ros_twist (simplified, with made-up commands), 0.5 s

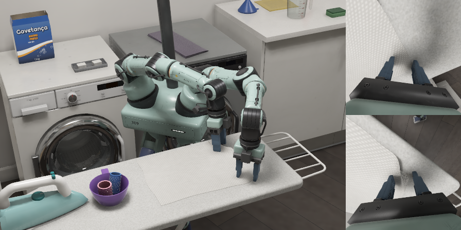R 256 355 893, 3 10 -99, -100 2 -3, 48. L 404 504 892, 0 -3 -100, 0 100 -3, 48. Camera 1901 891 2002, -80 -35 -49, -39 92 -3

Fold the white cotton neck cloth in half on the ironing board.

right_twist: {linear: {x: 0.030, y: 0.000, z: 0.001}, angular: {x: 0.00, y: -0.06, z: 0.00}}
right_gripper: {position: 0.027}
left_twist: {linear: {x: 0.000, y: -0.030, z: 0.000}, angular: {x: -0.06, y: -0.01, z: 0.01}}
left_gripper: {position: 0.026}
